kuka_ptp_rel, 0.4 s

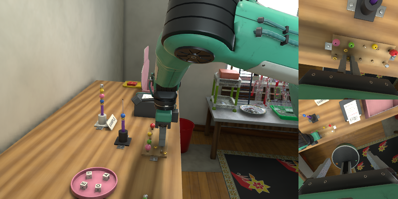R joints 124 39 -93 110 -59 98 -108, 480 -140 351, 0 0 -100, 0 -100 0, 110. L joints 107 24 -123 105 99 -62 85, 547 92 30, 0 -1 -100, 18 -98 1, 12. Torso joints 520. Base. Camera 413 770 414, 25 -91 -33, -96 -28 5

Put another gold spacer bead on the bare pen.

R: PTP_REL {A1 -0.10, A2 0.01, A3 -0.05, A4 0.00, A5 -0.09, A6 -0.06, A7 -0.04}
L: PTP_REL {A1 4.41, A2 0.78, A3 3.78, A4 -3.50, A5 6.68, A6 -6.00, A7 -5.54}
L: GRIP(7.8)
